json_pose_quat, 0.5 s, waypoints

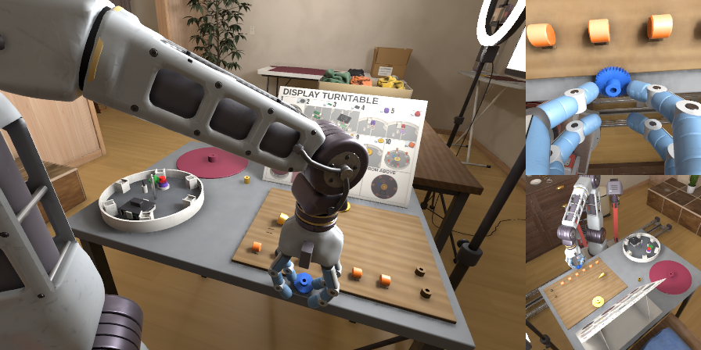R 549 -210 785, 2 1 -100, 24 -97 -1, 27, tips 18 -21 147, 18 21 146, -18 21 147, -18 -21 146. Base. Camera 246 -306 1168, 75 47 -48, 55 -83 5
{"arm": {"position": [0.549, -0.210, 0.785], "rotation": [0.005, -0.993, -0.120, -0.011], "gripper": 0.027, "thumb": [0.018, -0.021, 0.147], "index": [0.018, 0.021, 0.146], "middle": [-0.018, 0.021, 0.147], "ring": [-0.018, -0.021, 0.146]}, "base": [0.000, 0.000, 0.000]}

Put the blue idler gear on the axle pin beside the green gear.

{"arm": {"position": [0.549, -0.210, 0.783], "rotation": [0.005, -0.993, -0.120, -0.012], "gripper": 0.017, "thumb": [0.018, -0.015, 0.147], "index": [0.018, 0.018, 0.146], "middle": [-0.018, 0.016, 0.147], "ring": [-0.018, -0.016, 0.146]}}
